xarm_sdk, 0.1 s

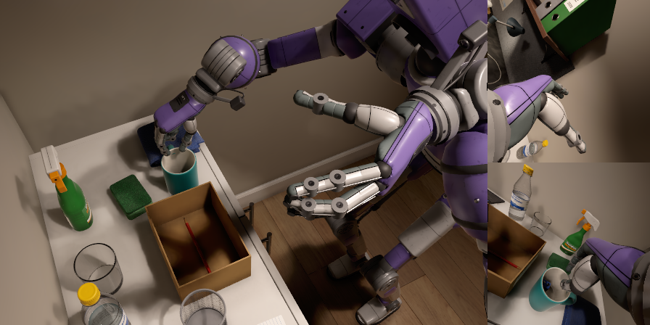R 581 -193 934, 14 0 -99, 99 -1 14, 10, tips 15 30 124, 16 64 125, 7 45 73, -10 40 66. L 539 204 1340, 85 -53 1, -53 -84 13, 96, tips 15 12 123, 21 -106 124, 4 -106 125, -13 -107 122. Camera 723 452 1690, -27 -56 -78, -90 44 0
right.set_servo_cartesian([580.7, -193.1, 933.7, 172.0, 0.1, 89.4])
right.set_gripper_position(86)
right.move_thumb(15.0, 29.8, 123.8)
right.move_index(15.6, 64.4, 125.2)
right.move_middle(6.6, 44.6, 72.9)
right.move_ring(-9.9, 40.3, 65.8)
left.set_servo_cartesian([539.2, 204.5, 1340.0, 84.6, -82.7, 63.0])
left.set_gripper_position(850)
left.move_thumb(15.0, 12.0, 123.1)
left.move_index(21.1, -105.6, 124.2)
left.move_middle(4.0, -106.2, 125.3)
left.move_ring(-12.6, -106.9, 121.5)

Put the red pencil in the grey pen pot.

right.set_servo_cartesian([580.7, -193.2, 933.5, 172.0, 0.1, 89.4])
right.set_gripper_position(136)
right.move_thumb(15.0, 22.8, 125.3)
right.move_index(14.6, 72.9, 126.7)
right.move_middle(6.6, 43.5, 73.8)
right.move_ring(-9.9, 40.2, 65.9)
left.set_servo_cartesian([539.1, 204.6, 1340.0, 84.7, -82.7, 62.9])
